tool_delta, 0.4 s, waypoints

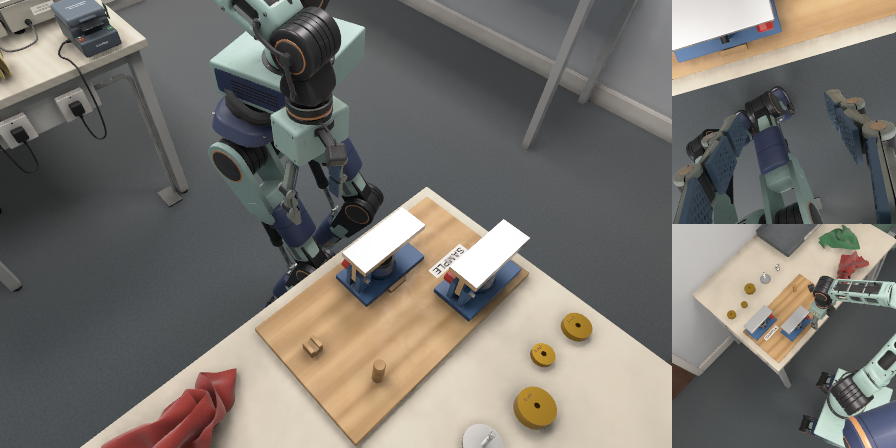R -36 617 526, 0 100 -2, -75 -1 -66, 78. Camera 777, 0 79 61, 100 0 0

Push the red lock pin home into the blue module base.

R496501488501499500560
